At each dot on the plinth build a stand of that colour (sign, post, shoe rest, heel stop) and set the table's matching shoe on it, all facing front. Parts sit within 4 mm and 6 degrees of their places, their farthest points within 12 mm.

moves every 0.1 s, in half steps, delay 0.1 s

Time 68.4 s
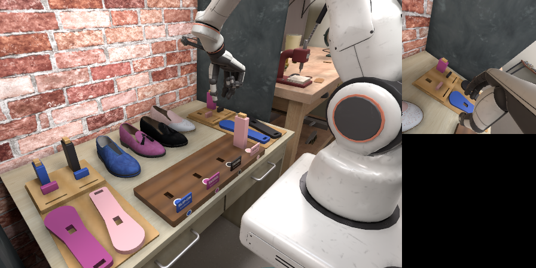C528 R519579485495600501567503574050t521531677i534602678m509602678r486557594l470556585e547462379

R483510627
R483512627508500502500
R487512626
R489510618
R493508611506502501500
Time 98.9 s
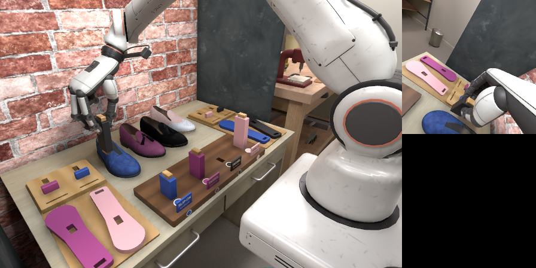C528 R432575408498600500431499428016t521545677i534582679m509583678r486560579l469559572e525470374

R630510511
R632518514
R632520516499498496500
R634522516
R633522518499498494500
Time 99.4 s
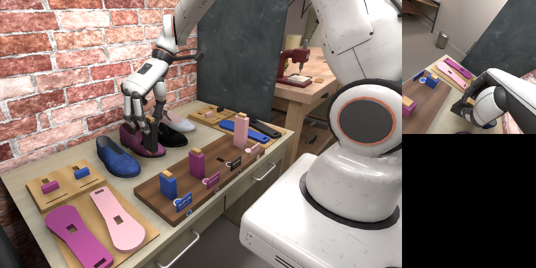C528 R467580411497600500431498427016t521545677i534582679m509583678r486560579l469559572e542460372

R631520518
R629520517
R629520517499498496500
R621520518
R611520515
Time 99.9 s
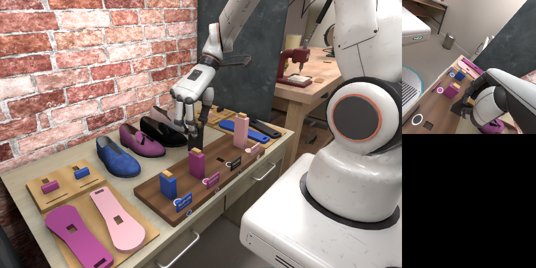C528 R501586416498600499432498427016t521545677i534582679m509583678r486560579l469559572e554457372

R587516512
R561512509
R532508503501498496500
R512502501
hold
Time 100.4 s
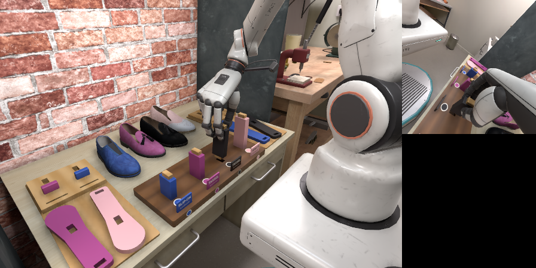C528 R516589418499600500432499426016t521545677i534582679m509583678r486560579l469559572e559457373

R500498500
hold
hold
R500500498
Rt504529490i496482493r500501500
R500500498
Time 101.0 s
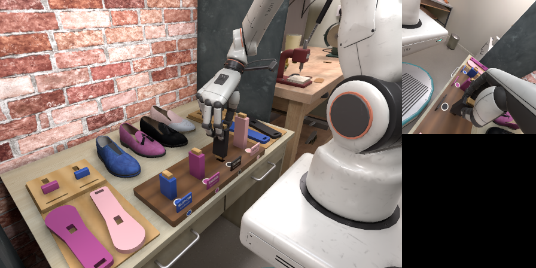C528 R515589418500600500433500426016t521545677i534582679m509583678r486560579l469559572e558457373

hold
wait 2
R500502498500504498500
R501506496503506495500
R501508496503506497500
R500508498502504498500
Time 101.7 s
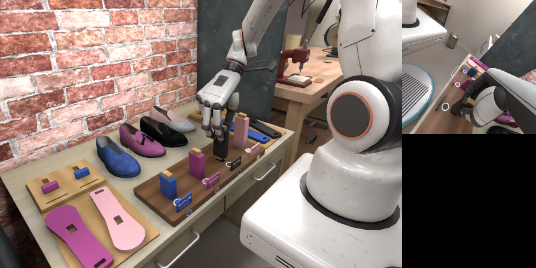C528 R515590418503600501430502428016t521545677i534582679m509583678r486561580l469559572e558456373

R502510498500502498500
R502510498
R502510498
R500512498
R500514498
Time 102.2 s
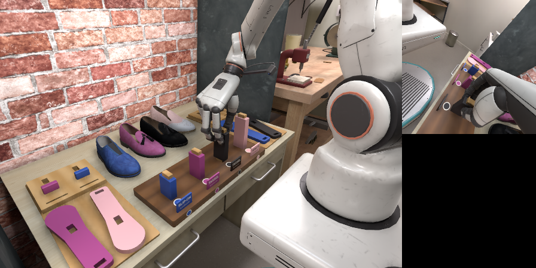C528 R516592418503600501429503429016t521545677i534582679m509583678r486561580l469559572e558457374

R502516498
R502520498
R502522498
R502522498
R502522498t505530490m499489496
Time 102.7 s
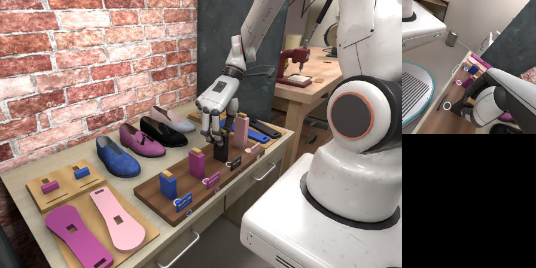C528 R515595418503600501429503429016t521544677i534581678m509582677r486561580l469559572e557458375

R502520498
R502520498
R502514498502500500500
R502506498
hold
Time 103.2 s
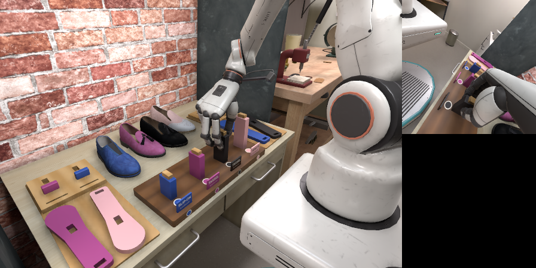C528 R515597418503600501429503430016t521544677i534581678m508583677r486561580l469559572e557458376

hold
R502498500
R502494500
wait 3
R500498500t502516496i498491497m500494498
R500502498t499500500i500499500m500499500
Rt500499500i500501500m500501500
Rt500499500i500502500m500502500
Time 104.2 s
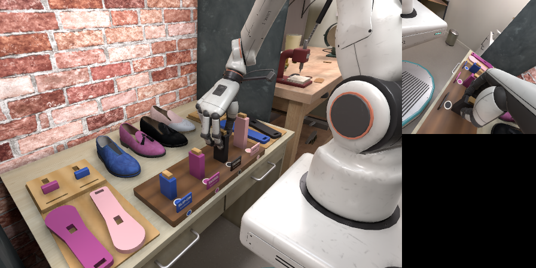C528 R515597418503600501429503430019t521542677i534582679m508583678r486561580l469559572e557458376

Rt500499500i500502500m500502500
Rt500498500i500503500m500503500
Rt500493499i500512499m500509499r500499502l501498504
R500492500t500498500i500507500m500504500l501498505
R500472500t500495500i500509500m500508500r500497508l500499504
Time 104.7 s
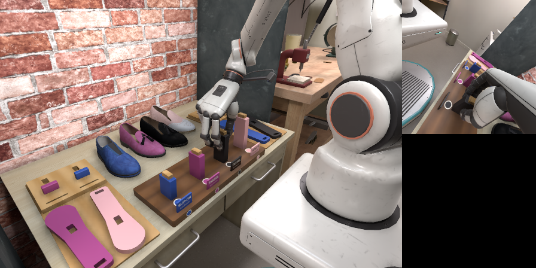C528 R515597418503600502429503429031t521537677i534590678m508590677r486560581l469558574e557458376

R500448500t500498500r500498506l501498507
R500428502500504500500t500499500
R496424511500510500500t500501500m501502500r500500503l501499505
R493444523500518500500r500500503
R488476536500528502500r500500503l500500502
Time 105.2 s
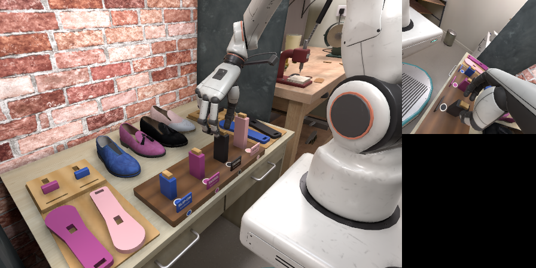C528 R515581420503600502426504433039t521536677i534596679m509596678r486558589l470556582e561454367

R484506556500540502500r500500503
R483526578500548502500r500500503
R487534598500552502500l501500501
R493532611502554502500
R495528618504554501500
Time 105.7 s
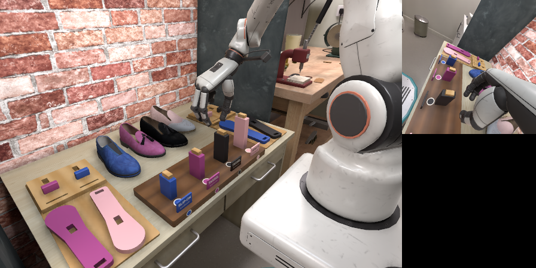C528 R511585440502600499405502469039t521536677i534596679m509597678r486558593l470556584e560459378

R497524618506552501500
R497524618505552503500
R499526620505554503500
R497528618504556501500
R497528618506556501500
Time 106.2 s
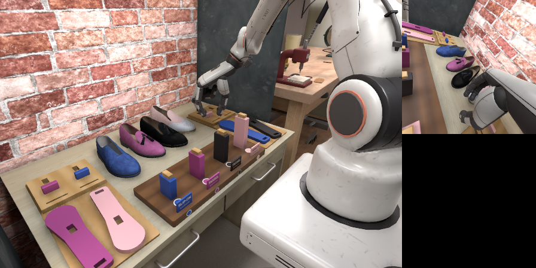C528 R509592472501600498402502518039t521536677i534596679m509597678r486558593l470556585e559468392

R498530616506554501500
R499530610506550501500
R499526600506542501500
R499522584506534501500
R499516561506526499500
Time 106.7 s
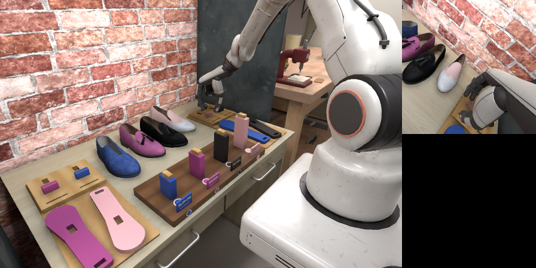C528 R509600502499600497420501559039t521536677i534596679m509597678r486558593l470556585e556480404

R498510538506516499500
R498502518
hold
hold
R501498496502502500500
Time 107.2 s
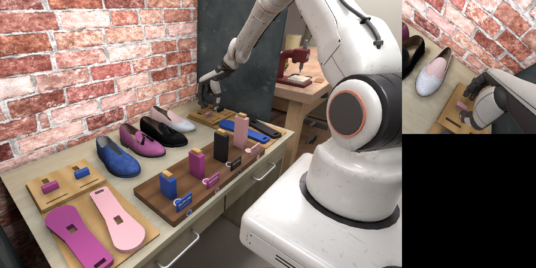C528 R509602509499600499426500567039t521536677i534596679m509597678r486558593l470556585e555483406

hold
R500498498
hold
hold
hold
R498498498
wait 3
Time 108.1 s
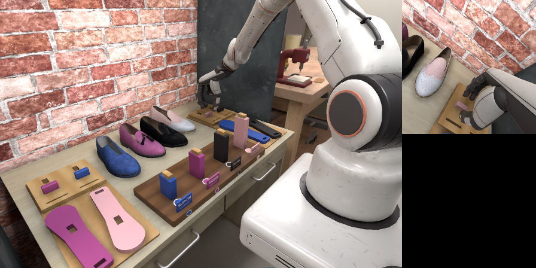C528 R508602509499600500426500568039t521536677i534596679m509597678r486558593l470556585e555483406

R500516498t500505500i499494500m500496500
R498534498498498500500t500506500i499493500m500495500
R498538498t500506500i500493500m500495500
R500528498t500505500i500493499m500495500
R501514496t500505500i500493499m500495500
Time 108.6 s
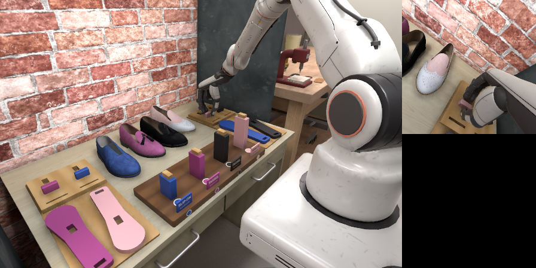C528 R508609509500600499426501567025t521543677i534588678m509591678r486558593l470556585e555487409

Rt500505500i500494500m500495500
Rt500505500i500496500m500495500
Rt500505500i500495500m500495500
Rt500502500i500499500m500495500
Rt500500499m500495500
